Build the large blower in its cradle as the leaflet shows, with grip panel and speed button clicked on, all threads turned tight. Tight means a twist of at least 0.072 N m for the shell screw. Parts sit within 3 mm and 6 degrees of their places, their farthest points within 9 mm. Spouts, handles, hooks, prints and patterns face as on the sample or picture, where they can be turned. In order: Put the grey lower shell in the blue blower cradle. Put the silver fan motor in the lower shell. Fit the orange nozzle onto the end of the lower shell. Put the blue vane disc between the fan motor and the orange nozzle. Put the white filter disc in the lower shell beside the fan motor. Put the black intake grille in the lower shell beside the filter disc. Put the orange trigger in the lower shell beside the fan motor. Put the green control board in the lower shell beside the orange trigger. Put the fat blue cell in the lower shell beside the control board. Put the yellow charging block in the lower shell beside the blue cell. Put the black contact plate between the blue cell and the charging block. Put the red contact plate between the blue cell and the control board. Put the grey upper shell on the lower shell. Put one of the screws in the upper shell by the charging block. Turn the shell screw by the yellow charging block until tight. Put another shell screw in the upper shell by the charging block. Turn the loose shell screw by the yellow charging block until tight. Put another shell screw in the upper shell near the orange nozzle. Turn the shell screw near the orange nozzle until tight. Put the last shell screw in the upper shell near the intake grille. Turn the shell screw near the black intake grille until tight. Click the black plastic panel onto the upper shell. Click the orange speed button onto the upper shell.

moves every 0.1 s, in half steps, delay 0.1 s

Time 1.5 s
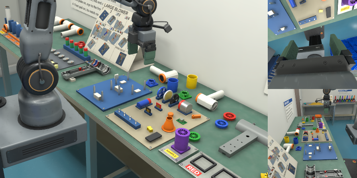C528 R510626538499600500555500416094e440545502

hold
B503500506
B512500521
B522501540
R502502504 B529501554
B531502557
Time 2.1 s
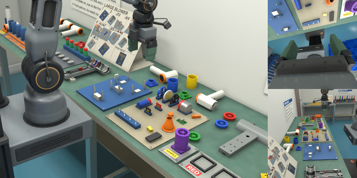C528 R511626549499600500561500421094e443545506

B529502553
B523501540
B513500519
hold
R500498496
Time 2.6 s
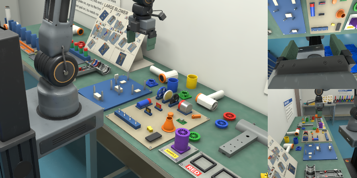C528 R510626570499600499572500431094e450545519

hold
hold
hold
hold
R489510515500500500474
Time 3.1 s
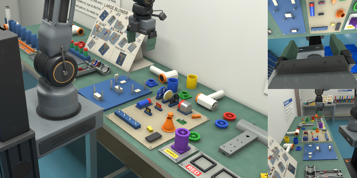C528 R511626569499600500572500430094e450545519

R478520532
R464532549500502500500
R455540563
R449544570500502500500
R446546576502504500500
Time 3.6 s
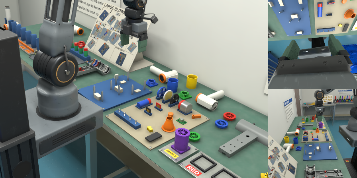C528 R502633581500600499571500430082e451546523

R444548578
R444548578
R444548578500502502500
R444548576500504502500
R444550578
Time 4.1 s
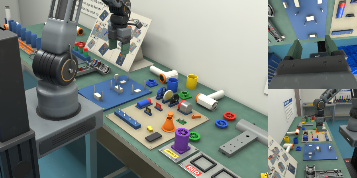C528 R486647602499600499569500428068e454550537

R444548578502502500500
R444548578502502500500
R444548578502504500500
R444548578
R444548578502502500500
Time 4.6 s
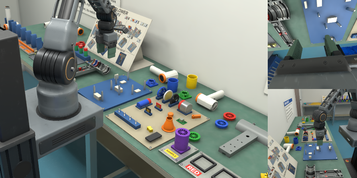C528 R470660623500600499567499426068e453559555

R444548576
R444548578502502502500
R444548578502504502500
R446548578
R451546571500502500500
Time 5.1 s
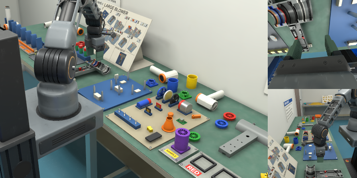C528 R455674643499600499565500424068e448575572

R457544561
R471538542502502500500
R482530525
R493516512
R500506504
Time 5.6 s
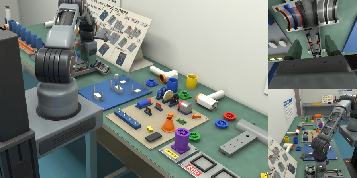C528 R446684655499600499564500423068e443591582

hold
hold
hold
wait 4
R502514498
R504528496
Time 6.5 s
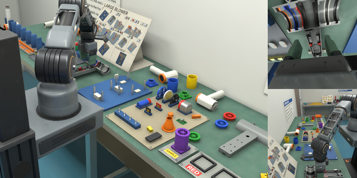C528 R446684655499600500564500424068e444591582

R502540496
R502542498500500498500
R500536500
R500528500
R500516500
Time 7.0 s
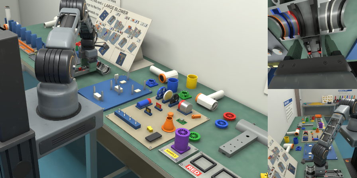C528 R447694655500600499564500423068e444597584

hold
hold
R500500500500500500493
hold
hold
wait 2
